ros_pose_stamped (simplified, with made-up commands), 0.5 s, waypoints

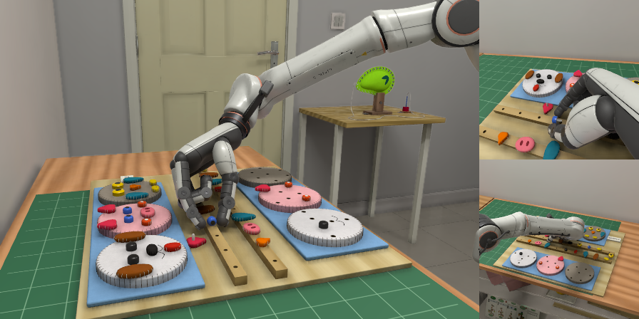R 751 -146 36, 0 63 -78, 100 -1 0, 5, tips 21 49 176, 22 88 178, 9 63 97, -14 58 86, -30 57 78. Base. Camera 909 497 321, -30 -92 -26, -95 31 1
pose: {position: {x: 0.7507, y: -0.1458, z: 0.0360}, orientation: {x: -0.668, y: -0.665, z: -0.236, w: 0.236}}
gripper: {position: 0.0052}
thumb: {thumb_x: 0.0207, thumb_y: 0.0489, thumb_z: 0.1765}
index: {index_x: 0.0219, index_y: 0.0880, index_z: 0.1782}
middle: {middle_x: 0.0094, middle_y: 0.0628, middle_z: 0.0972}
ring: {ring_x: -0.0142, ring_y: 0.0581, ring_z: 0.0860}
little: {little_x: -0.0303, little_y: 0.0566, little_z: 0.0778}
base: {forward: 0.0000, left: 0.0000, turn_left: 0.000}

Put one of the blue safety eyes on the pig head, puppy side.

pose: {position: {x: 0.7507, y: -0.1458, z: 0.0362}, orientation: {x: -0.668, y: -0.665, z: -0.236, w: 0.236}}
gripper: {position: 0.0231}
thumb: {thumb_x: 0.0217, thumb_y: 0.0355, thumb_z: 0.1765}
index: {index_x: 0.0214, index_y: 0.0977, index_z: 0.1782}
middle: {middle_x: 0.0084, middle_y: 0.0628, middle_z: 0.1029}
ring: {ring_x: -0.0140, ring_y: 0.0570, ring_z: 0.0922}
little: {little_x: -0.0308, little_y: 0.0565, little_z: 0.0817}
